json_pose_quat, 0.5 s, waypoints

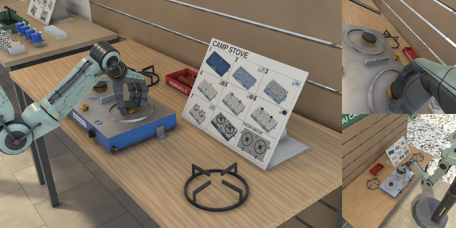R 563 23 904, 0 0 -100, 89 46 0, 53, tips 20 20 149, 28 92 149, 5 92 150, -16 85 146. Base. Camera -80 -1112 1558, 52 71 -47, 79 -61 -6
{"arm": {"position": [0.563, 0.023, 0.904], "rotation": [0.003, 0.520, 0.854, 0.000], "gripper": 0.053, "thumb": [0.020, 0.020, 0.149], "index": [0.028, 0.092, 0.149], "middle": [0.005, 0.092, 0.150], "ring": [-0.016, 0.085, 0.146]}, "base": [0.000, 0.000, 0.000]}

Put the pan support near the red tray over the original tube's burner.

{"arm": {"position": [0.571, 0.032, 0.936], "rotation": [0.002, 0.524, 0.852, 0.000], "gripper": 0.069, "thumb": [0.020, 0.012, 0.148], "index": [0.027, 0.100, 0.150], "middle": [0.005, 0.099, 0.150], "ring": [-0.016, 0.100, 0.146]}}
